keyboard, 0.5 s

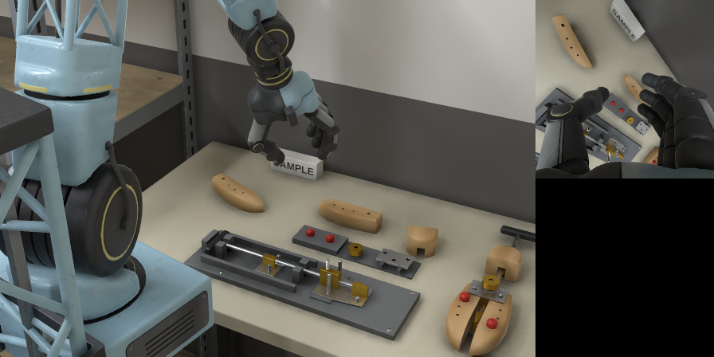R 48 630 1224, 22 91 36, 93 -31 20, 52, tips 0 -39 176, 30 36 178, 0 36 178, -30 36 178. Camera 795, 0 49 87, 100 1 0

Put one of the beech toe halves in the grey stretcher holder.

> a43 f32 w29 k9 q9 l1
